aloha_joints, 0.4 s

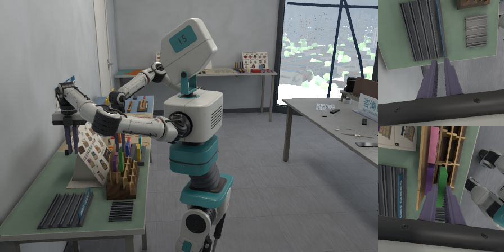R joints 123 -10 -112 80 -51 72 -38, 387 108 237, 0 0 -100, -91 -42 0, 15. L joints 127 61 -111 93 108 -101 -35, 451 370 322, 1 -1 -100, -91 -42 -1, 14. Torso joints 393. Base. Camera -471 1466 864, 33 -89 -31, -94 -34 0
[2.225, 1.064, -1.930, 1.618, 1.889, -1.767, -0.609, 0.11, 2.147, -0.169, -1.959, 1.404, -0.891, 1.258, -0.660, 0.12, 0.393, 0.000, 0.000, 0.000]

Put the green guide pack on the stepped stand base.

[2.225, 1.064, -1.930, 1.618, 1.889, -1.767, -0.609, 0.11, 2.124, -0.175, -1.977, 1.416, -0.913, 1.226, -0.648, 0.00, 0.393, 0.000, 0.000, 0.000]
